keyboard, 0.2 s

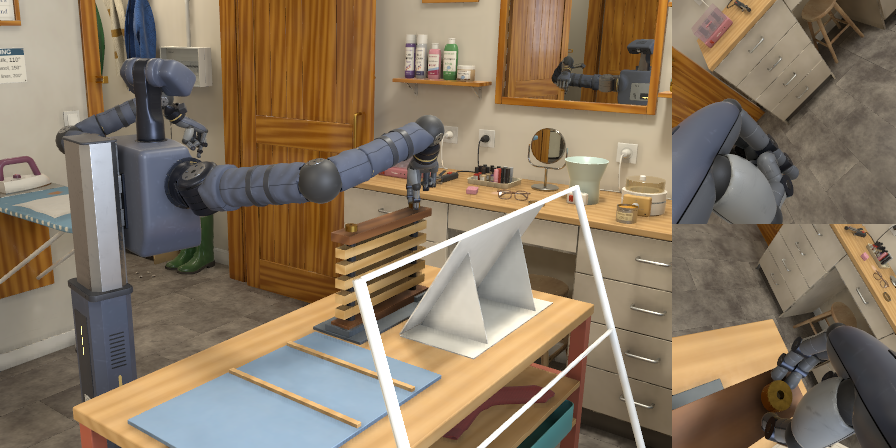R 199 426 1783, 0 100 0, 1 0 100, 30, tips 15 24 124, 24 69 125, 6 69 125, -10 40 66, -21 39 59. L -460 413 2411, 3 100 2, -78 3 -62, 0, tips 21 -44 80, 17 -47 124, 6 -44 74, -10 -40 66, -22 -39 60. Base. Camera 687, 0 26 97, 100 0 0

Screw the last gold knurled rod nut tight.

R> q17 x8 index 0 -1 0 middle 0 -1 0
